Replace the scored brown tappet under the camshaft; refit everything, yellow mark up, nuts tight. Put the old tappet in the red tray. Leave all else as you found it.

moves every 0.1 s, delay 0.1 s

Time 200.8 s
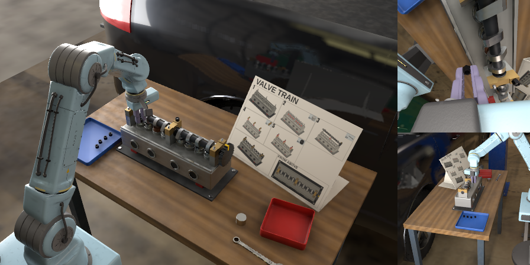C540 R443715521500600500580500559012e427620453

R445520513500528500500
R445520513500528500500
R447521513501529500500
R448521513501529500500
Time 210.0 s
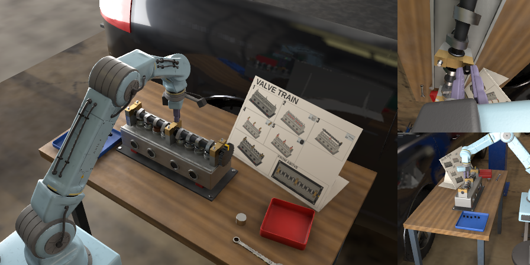C540 R480714524500600500513500599012e450631455

R501500500500501500509
R500500500
hold
R499500500500502500500
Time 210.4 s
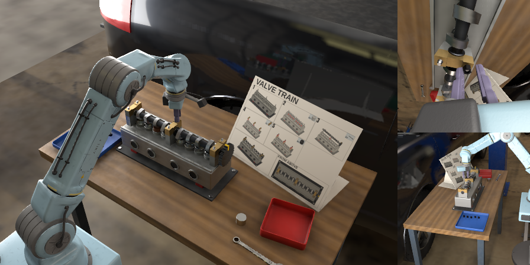C540 R481714523500600500513500599021e450631455

R499500498500507500500
R498500497500515500500
R496500499500531500500
R496500501500546500500
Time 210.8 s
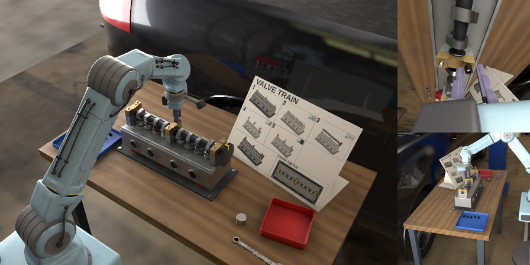C540 R480714523500600500525500597021e449630455

R496500503500553500500
R497500504500554500500
R497500505500556500500
R498500505500556500500
